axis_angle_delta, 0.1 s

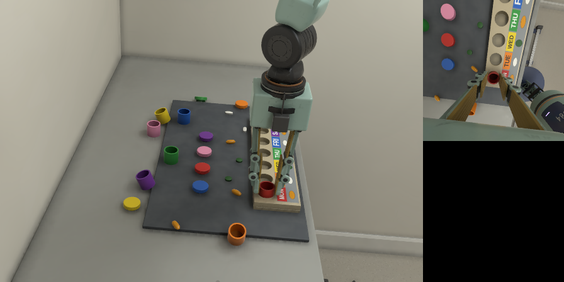R 521 40 64, 0 0 -100, -83 -55 0, 36. Base. Camera 103 904 766, 47 -70 -54, -80 -59 7

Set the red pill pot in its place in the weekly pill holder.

gripper: 5.0
base: 0.0 0.0 0.0
